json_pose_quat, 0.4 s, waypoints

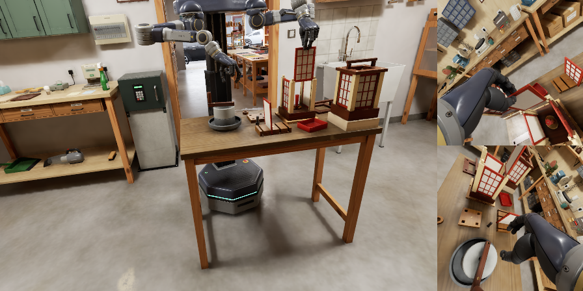R 405 -144 1062, 0 0 -100, 64 77 0, 50, tips 15 14 124, 24 79 125, 6 80 126, -10 40 66, -21 40 59. L 530 218 1187, 6 0 -100, -97 22 -6, 1, tips 14 -37 124, 24 -52 125, 6 -52 125, -11 -43 56, -22 -42 51. Base. Camera 1555 -679 1303, -84 32 -43, 39 92 -8
{"right": {"position": [0.405, -0.144, 1.062], "rotation": [0.001, -0.339, -0.941, 0.002], "gripper": 0.050, "thumb": [0.015, 0.014, 0.124], "index": [0.024, 0.079, 0.125], "middle": [0.006, 0.080, 0.126], "ring": [-0.010, 0.040, 0.066], "little": [-0.021, 0.040, 0.059]}, "left": {"position": [0.530, 0.218, 1.187], "rotation": [0.022, -0.624, 0.780, -0.019], "gripper": 0.001, "thumb": [0.014, -0.037, 0.124], "index": [0.024, -0.052, 0.125], "middle": [0.006, -0.052, 0.125], "ring": [-0.011, -0.043, 0.056], "little": [-0.022, -0.042, 0.051]}, "base": [0.000, 0.000, 0.000]}

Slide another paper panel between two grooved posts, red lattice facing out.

{"right": {"thumb": [0.015, 0.015, 0.124], "ring": [-0.010, 0.040, 0.065], "little": [-0.021, 0.039, 0.059]}, "left": {"position": [0.530, 0.218, 1.073], "rotation": [0.019, -0.619, 0.785, -0.017], "gripper": 0.000, "thumb": [0.015, -0.051, 0.119], "index": [0.022, -0.046, 0.123], "middle": [0.005, -0.044, 0.121], "ring": [-0.011, -0.044, 0.055]}}
